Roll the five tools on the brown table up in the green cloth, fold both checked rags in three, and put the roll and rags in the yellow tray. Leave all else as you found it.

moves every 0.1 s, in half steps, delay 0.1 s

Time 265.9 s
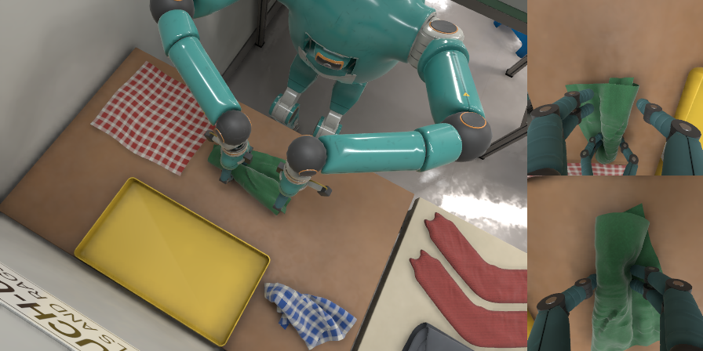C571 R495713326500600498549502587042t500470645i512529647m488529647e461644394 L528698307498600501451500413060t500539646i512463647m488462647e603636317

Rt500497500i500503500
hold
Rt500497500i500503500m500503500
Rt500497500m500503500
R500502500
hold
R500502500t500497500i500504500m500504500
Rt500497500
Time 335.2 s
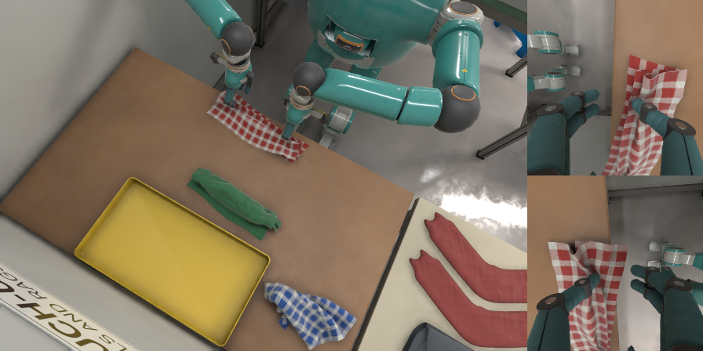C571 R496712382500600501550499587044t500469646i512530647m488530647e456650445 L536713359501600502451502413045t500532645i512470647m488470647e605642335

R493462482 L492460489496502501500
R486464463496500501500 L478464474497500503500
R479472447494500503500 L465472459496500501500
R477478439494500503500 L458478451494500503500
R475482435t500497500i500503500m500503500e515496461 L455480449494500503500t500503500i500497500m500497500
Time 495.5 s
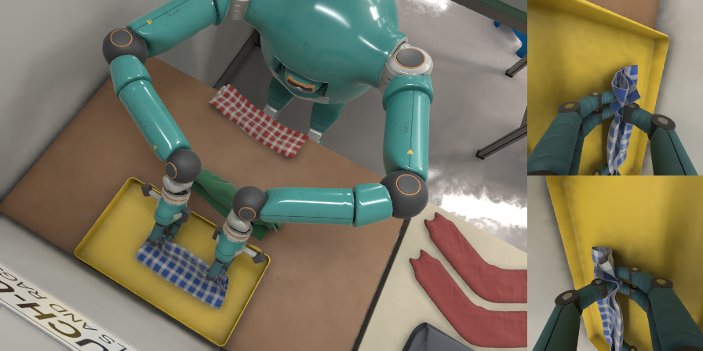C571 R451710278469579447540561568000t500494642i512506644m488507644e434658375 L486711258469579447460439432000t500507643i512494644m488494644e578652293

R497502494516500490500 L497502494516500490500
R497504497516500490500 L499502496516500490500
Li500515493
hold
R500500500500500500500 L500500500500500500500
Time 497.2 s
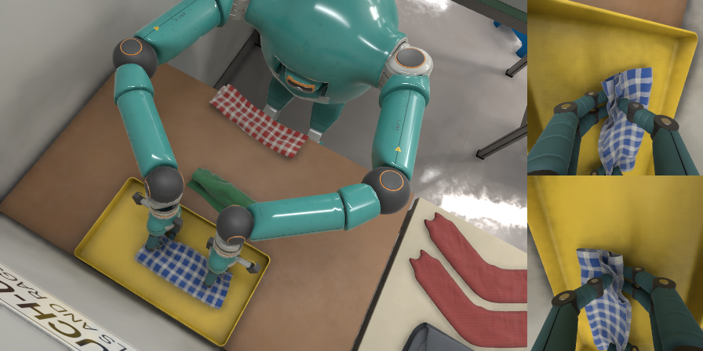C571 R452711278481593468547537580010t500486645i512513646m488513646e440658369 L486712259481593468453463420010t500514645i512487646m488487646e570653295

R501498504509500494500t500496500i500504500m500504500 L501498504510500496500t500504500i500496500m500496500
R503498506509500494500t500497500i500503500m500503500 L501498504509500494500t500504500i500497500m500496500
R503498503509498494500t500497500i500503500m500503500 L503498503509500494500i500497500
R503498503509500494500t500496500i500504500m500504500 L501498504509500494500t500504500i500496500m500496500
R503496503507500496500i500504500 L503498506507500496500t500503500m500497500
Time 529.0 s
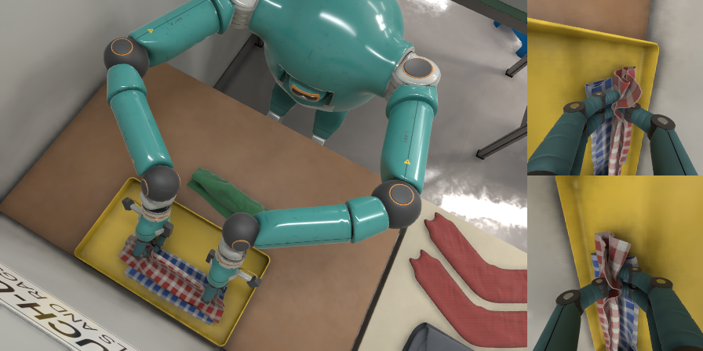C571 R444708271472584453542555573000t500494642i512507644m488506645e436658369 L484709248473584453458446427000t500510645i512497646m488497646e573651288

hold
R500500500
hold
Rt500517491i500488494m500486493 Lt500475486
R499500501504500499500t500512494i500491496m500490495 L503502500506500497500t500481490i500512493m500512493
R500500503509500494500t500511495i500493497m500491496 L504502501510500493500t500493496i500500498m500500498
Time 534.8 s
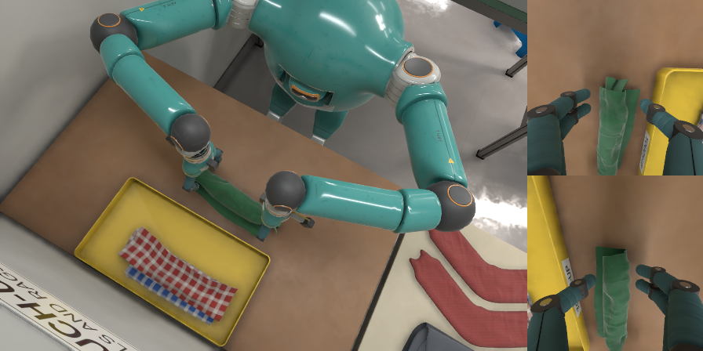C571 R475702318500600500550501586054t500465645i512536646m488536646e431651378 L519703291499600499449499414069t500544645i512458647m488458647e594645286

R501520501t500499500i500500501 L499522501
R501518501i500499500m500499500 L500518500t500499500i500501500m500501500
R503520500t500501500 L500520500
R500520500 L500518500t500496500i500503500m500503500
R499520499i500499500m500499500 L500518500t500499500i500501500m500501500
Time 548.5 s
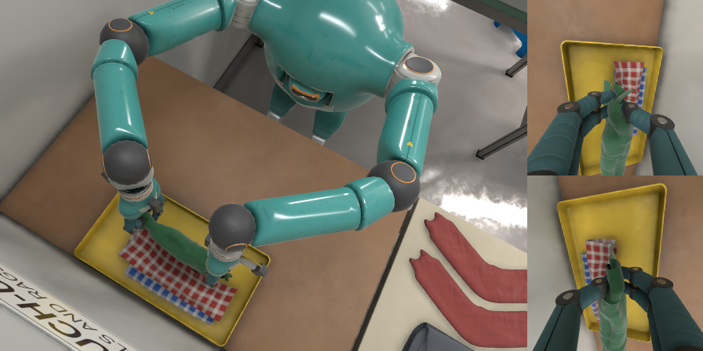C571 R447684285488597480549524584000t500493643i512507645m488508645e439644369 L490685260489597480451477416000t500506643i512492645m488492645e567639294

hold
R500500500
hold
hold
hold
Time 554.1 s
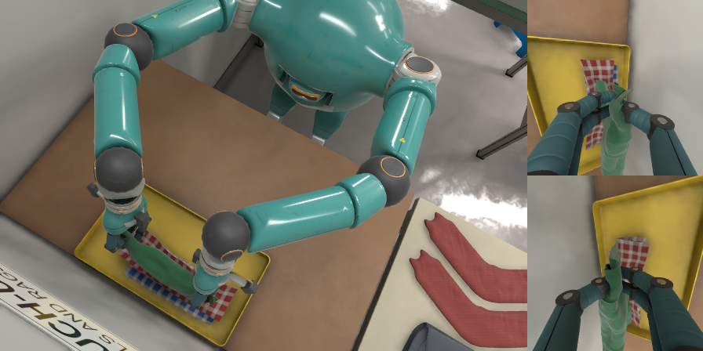C571 R440680274480592466547540579000t500493643i512507645m488508645e442644366 L483681248480592466453461421000t500506643i512492645m488492645e563639296

R503520503 L503520506
R503518506501502499500 L504518504503500500500
R504516510506500497500 L506516509506500497500
R507514513507500496500 L507514513507500496500
R510510516507500496500 L508510517509500494500
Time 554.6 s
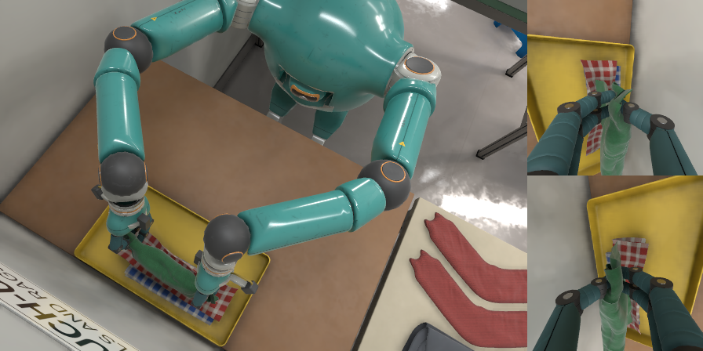C571 R441685274481593467547538580000t500493643i512507645m488508645e441647366 L483686249481593467453462420000t500506643i512492645m488492645e564641294

R510510516509500494500 L510510516509500494500
R508510514509500494500 L508510514509500494500
R508510514509500494500 L508510514509500494500
R510508516507500496500 L508510514507500496500
R508508514507500496500 L508508514507500496500
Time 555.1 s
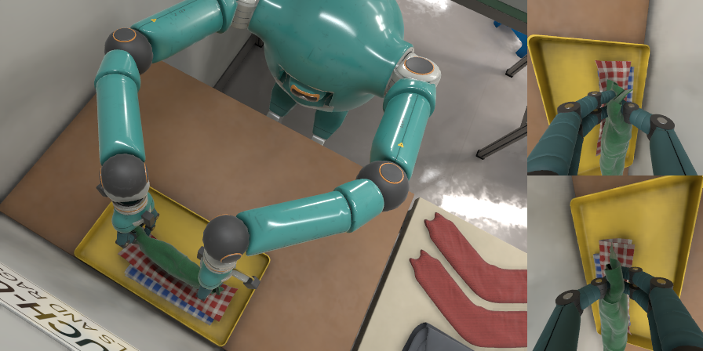C571 R443688279485596474549530582000t500493643i512507645m488508645e440648366 L486689254485596475452471417000t500506643i512492645m488492645e564642294

R506506509 L506504509
L503502503
hold
L500500500
hold
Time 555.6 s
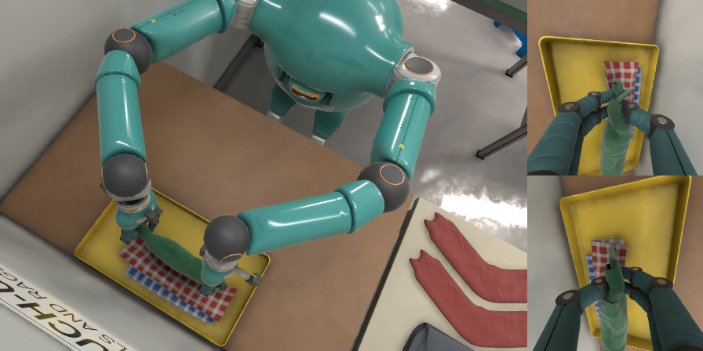C571 R445689281487597477549526583000t500493643i512507645m488508645e440648366 L487690256487597478451474417000t500506643i512492645m488492645e564643294

hold
hold
hold
hold
hold
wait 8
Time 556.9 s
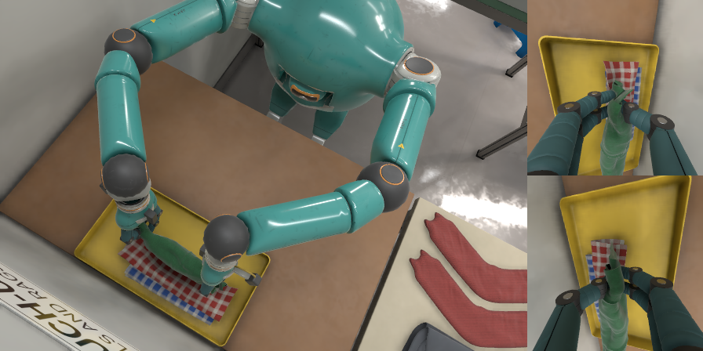C571 R445689281487597477549526583000t500493643i512507645m488508645e440648366 L487690256487597478451474417000t500506643i512492645m488492645e564643294

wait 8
R506502509506500497500 L506502509506500497500
R511504520511500494500e501496501 L511506520510500493500
R514506523513498493500e501492501 L512508524513500493500
R512506521513498493500 L511508523511500494500
R510510519511500494500 L511512517509500494500
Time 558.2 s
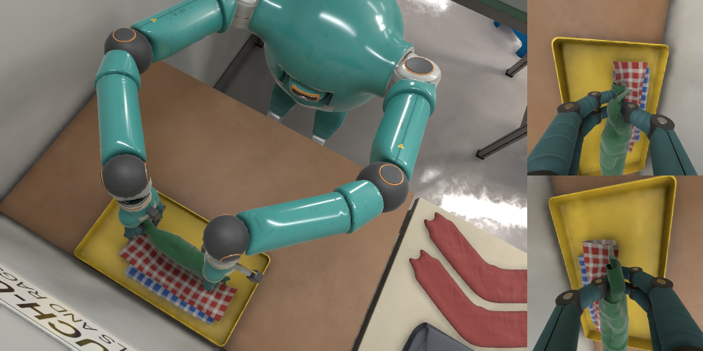C571 R447690284490598483550519585000t500493643i512507645m488508645e440647366 L489691259491598484450481415000t500506643i512492645m488492645e564643294

R510514516509500494500 L510516516509500494500
R508516514509500494500 L508516511509500494500
R507514513509500494500 L507514510509500494500
R507516510509500494500 L507516513509500494500
R507516510507500496500 L507516513507500496500
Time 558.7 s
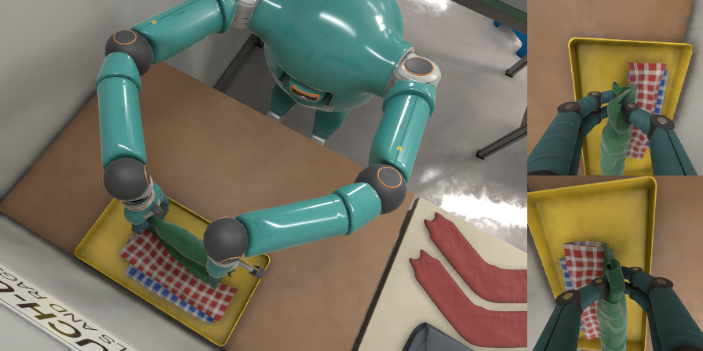C571 R449694288495600492550509586000t500493643i512507645m488508645e440649366 L491695263495600492450491414000t500506643i512492645m488492645e564645294

R504510507
R501502501501500499500 L503502500501500499500
R500498500
L500500500
hold
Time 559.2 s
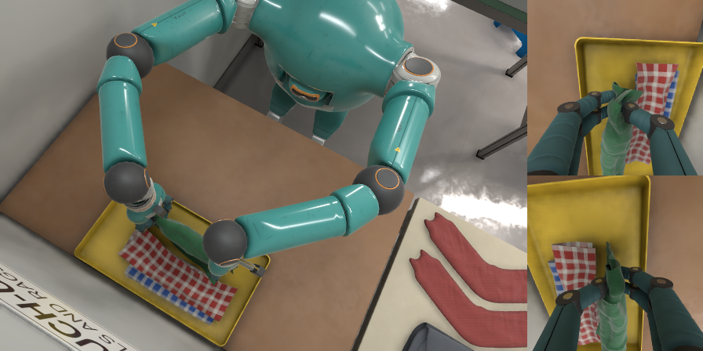C571 R450696290498600496550505586000t500493643i512507645m488508645e441650365 L492697265498600496449495414000t500506643i512492645m488492645e563646293

hold
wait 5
R504506507501500499500 L504504507503500500500
R507512513504500499500 L508510511506500497500
R508514514506500497500 L510514513506500497500
R508514514506502497500 L507512513506500497500
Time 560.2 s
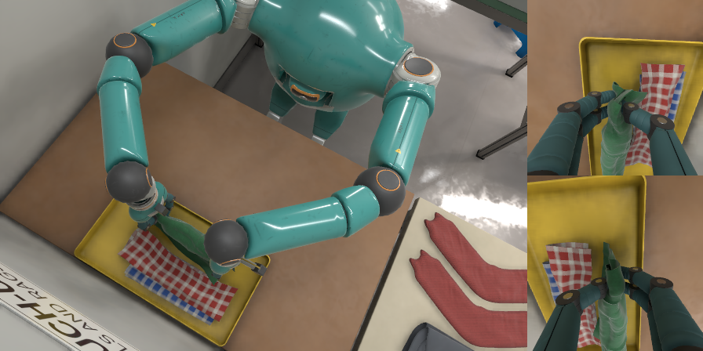C571 R451698292498600498550503586000t500493643i512507645m488508645e440651366 L493698267499600498449498414000t500506643i512492645m488492645e564646293

R506514511506502497500 L507514510506500497500
R504516507506500497500 L504516507506500497500
R503518506504500496500 L503518506
R503516506503500497500 L503516506503500497500
L501510504
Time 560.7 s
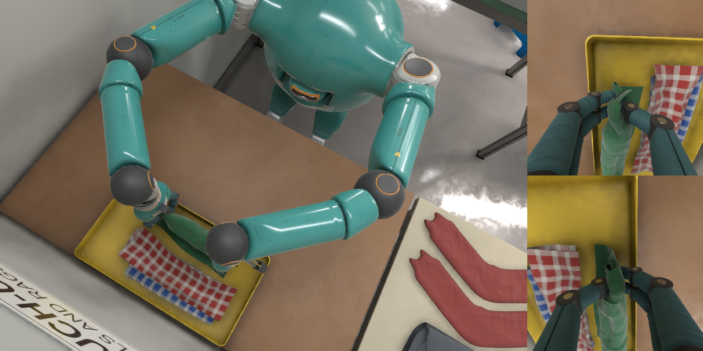C571 R453702294501600502551497586000t500493643i512507645m488508645e439653366 L495703269501600502449502414000t500506643i512492645m488492645e565649292

R501502501
hold
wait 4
R499502499
R499506499501500499500 L500504497503500500500
R499508499504500499500 L499508496504500499500
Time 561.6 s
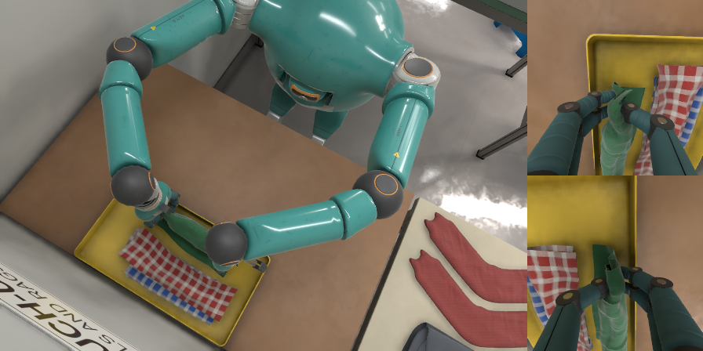C571 R453703294501600502551497586000t500493643i512507645m488508645e439654366 L495704269502600503449503414000t500506643i512492645m488492645e564649292

R497510497506500497500 L499512496503500497500
R499510496504500496500 L500512497503500497500
R499512496503500497500 L500512497504500499500
R497510497504498499500 L499510496506502497500
R497510497504500499500i500486494 L499510496
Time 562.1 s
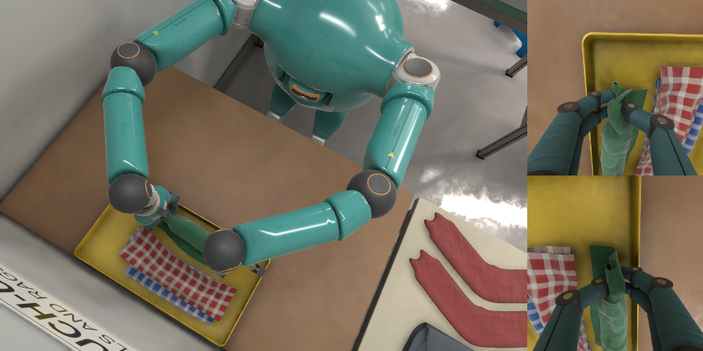C571 R452706294504600506551493586000t500493643i512507645m488508645e441656364 L494706269503600507449507414000t500506643i512492645m488492645e562651293

R499510496503500497500 L497510497501500499500
R497510497 L499510496501500499500
R499510496501500499500 L497510494503500497500
R499512496503500500500 L496510496
R499512496504500499500 L497510497501500499500
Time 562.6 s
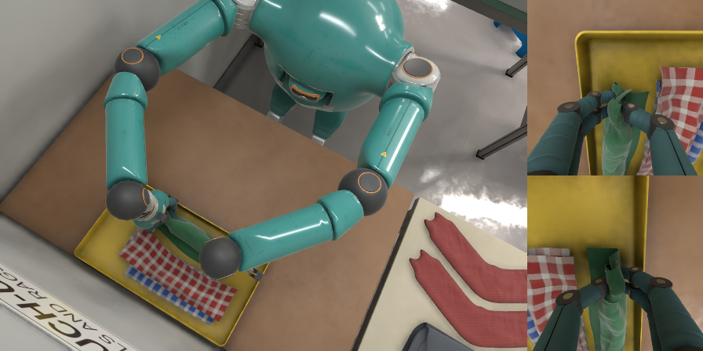C571 R452708293505599509550490586000t500493643i512507645m488508645e443657362 L494709267505599510449511415000t500506643i512492645m488492645e558654295

R497508497m500485493 L499508496501500499500
R499504499
L500502500
hold
hold
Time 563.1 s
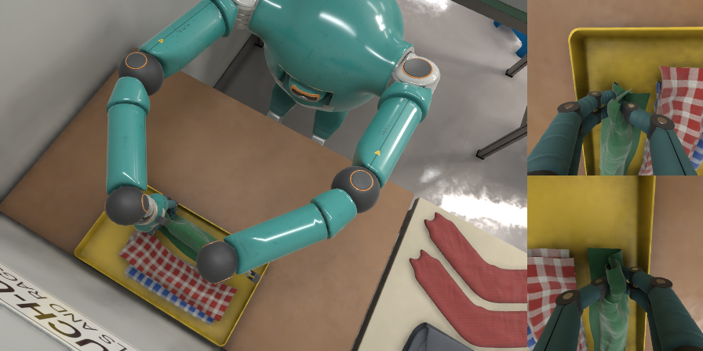C571 R451710292506599511550488585000t500493643i512507645m488508645e444658360 L494711267506599511449512415000t500506642i512492645m488492645e556655296

hold
R499500499t500513493i500490495m500488495 Lt500488494i500511495m500511495
R497500497499500501500t500509496i500493497m500491497 L499500499499500501500t500492497i500508497m500508497
R497500497t500508496m500492497 L497500497497500503500t500493497i500507497m500507497
R497500497496500501500t500503499i500498499m500496499 L496500496t500498500i500503499m500503499
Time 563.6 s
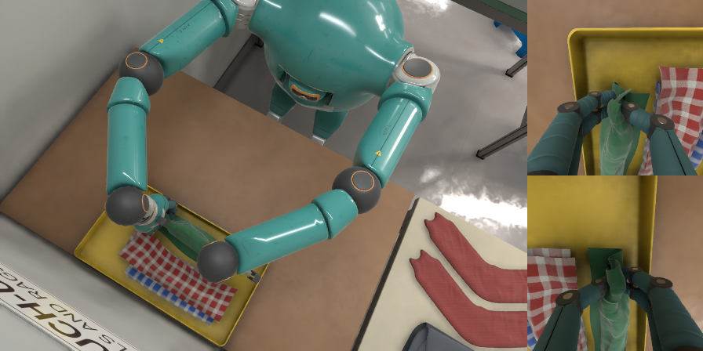C571 R451710292506599510550488586000t500493643i512507645m488508646e445658360 L493711267506599510449511415000t500506643i512492645m488492646e556655296

R499500496496500501500t500495501i500505501m500504500 L497500494497498503500t500506502i500496501m500496501
R497500494496500501500t500491502i500507502m500506501 L497500497496498501500t500509502i500493501m500493501
Rt500488502i500510501m500509500 L499500496496500501500t500512502i500490501m500491501
R497498497497500503500t500492502i500507501m500507501 L497498497i500493500
R497498497497500503500t500494500i500506500m500506500 L497498497497500503500t500506500i500494500m500494500
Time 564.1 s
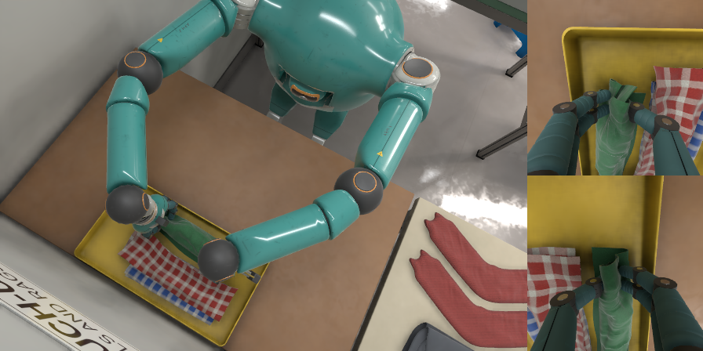C571 R451710291504600507550492586014t500484645i512515646m488515646e444658361 L493711265504600507450508414014t500516645i512485646m488485647e557654295

R499498496496500501500t500497500 L497498497t500503500i500497500
R499498496t500496500i500504500m500504500 L499498496497500503500t500504500i500496500m500496500
R497498497497500503500 L497498497496500501500t500503500
R499498499497500503500t500496500i500504500m500504500 L499496496496500501500t500504500i500496500m500496500
R499496499496500501500 L499496499497500503500
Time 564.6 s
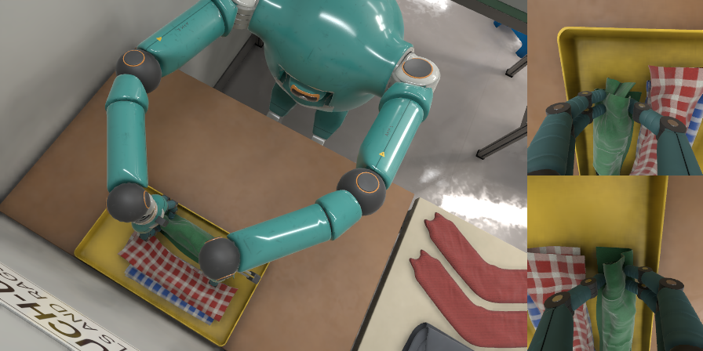C571 R450709290502600504550495586026t500478646i512521647m488521646e443658362 L492710265502600504449504414026t500522645i512479646m488479647e558654295

R499498496496500501500t500496500i500505500m500505500 L499498499497500503500t500504500i500495500m500495500
R499498496 L497498497
R499498499499500501500t500495500i500505500m500505500 L499498496496500501500t500505500i500495500m500495500
R499496499497500503500 L499496496
R499498499 L500498497499500501500
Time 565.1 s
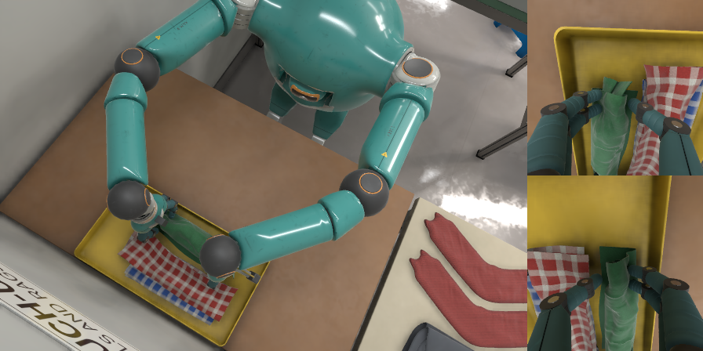C571 R449709289501600501551498586037t500472646i512527647m488527647e442657362 L492710264500600501449501414037t500528645i512473646m488473647e559653294

Rt500499500 Lt500501500
R499500499 L500500500
hold
hold
R500492500 L500492500
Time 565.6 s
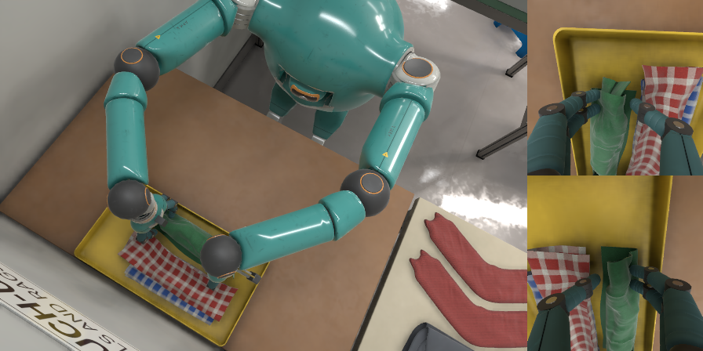C571 R449708289500600501551499586040t500471645i512528647m488528647e442657362 L492709263500600500449500414040t500529645i512472646m488472647e560653294

R500482500t500499500i500501500m500501500 L500482500t500501500i500499500m500499500
R500478500497500500500 L499478501
R500478500e499480504 L499478501
R500478500i500501500m500501500e501484501 L500480500i500499500
R500478500t500499500i500501500m500501500e503486500 L500478500t500501500i500499500m500499500
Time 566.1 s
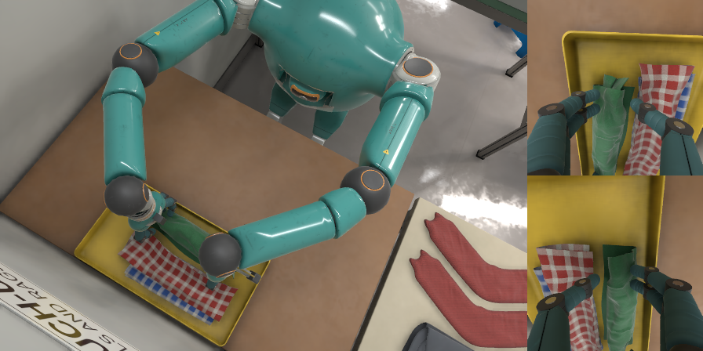C571 R449704288500600499551500586042t500470645i512529647m488529647e442655363 L491704264500600500449500414042t500530645i512471646m488471647e559651295

R500480500e504490496 L500480500
R500478500t500499500i500501500m500501500 L500478500497500500500t500501500i500499500m500499500
R501480501t500499500i500501500m500501500 L501480501t500501500
R501476501t500497500i500503500m500503500 L503476500t500503500i500497500m500497500
R501468504499500501500t500497500i500503500m500503500 L506468503499500501500t500503500i500497500
